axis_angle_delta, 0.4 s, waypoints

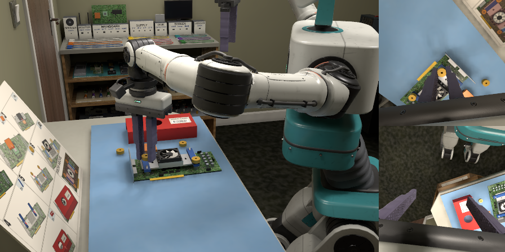R 339 -155 1126, 0 0 -100, 0 100 0, 128. L 462 271 928, 0 0 -100, 99 -16 0, 20. Base. Camera 137 1061 1393, 24 -88 -41, -97 -26 0

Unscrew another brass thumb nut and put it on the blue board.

right position: 0.0 0.0 0.0
left position: -1.2 1.8 0.7; rotation: 0.00 0.00 -1.00 35.7; gripper: 1.2
base: 0.0 0.0 0.0
